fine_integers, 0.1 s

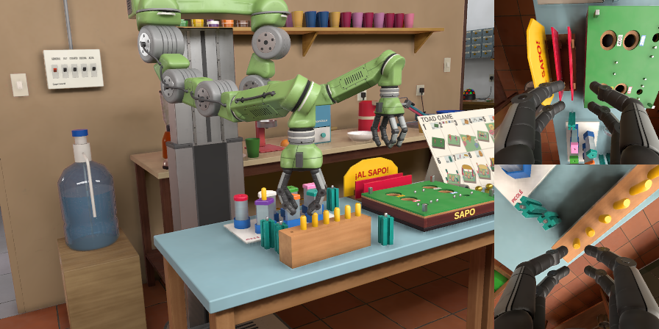R 649 -58 937, -1 0 -100, 63 77 -1, 24, tips 18 -20 147, 18 20 147, -18 20 147, -18 -20 147. L 385 458 999, 0 0 -100, 100 -5 0, 37, tips 18 27 147, 18 -26 147, -18 -26 146, -18 27 147. Base. Camera 1460 -588 1236, -88 43 -20, 45 89 -5
64881,-5827,93701,-10560,-29502,124,2409,1824,-2020,14651,1842,1989,14673,-1842,1972,14665,-1842,-1975,14673,38534,45780,99946,22745,21607,-7,3717,1838,2688,14658,1842,-2629,14651,-1842,-2623,14648,-1842,2652,14663,0,0,0

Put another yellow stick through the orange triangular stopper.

65095,-5829,93237,-10596,-29600,9,2410,1824,-1947,14679,1842,1936,14702,-1842,1982,14660,-1842,-1966,14673,38502,45774,99952,22744,21607,-30,3713,1838,2696,14656,1842,-2590,14657,-1842,-2613,14654,-1842,2642,14669,-9,-9,1
